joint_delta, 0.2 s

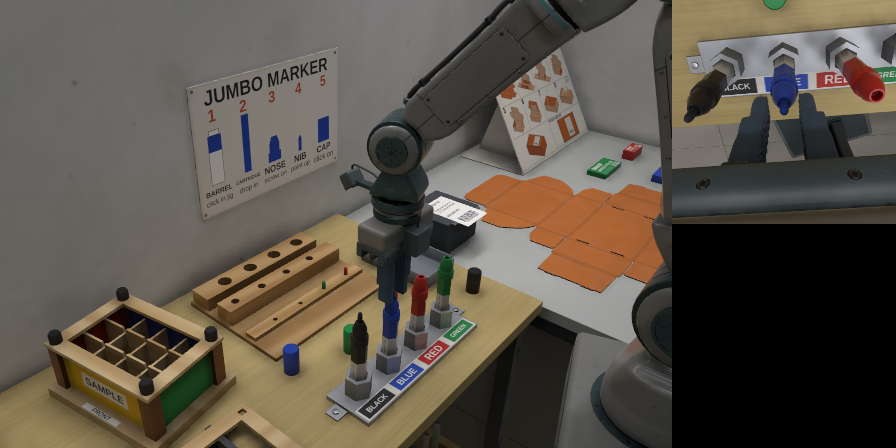R joints 16 10 15 128 -4 42 19, 422 -15 144, 0 0 -100, -30 -95 0, 22. Torso joints 511. Camera 204 667 652, 36 -79 -49, -91 -41 0

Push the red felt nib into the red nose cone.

R504481500487509531489500
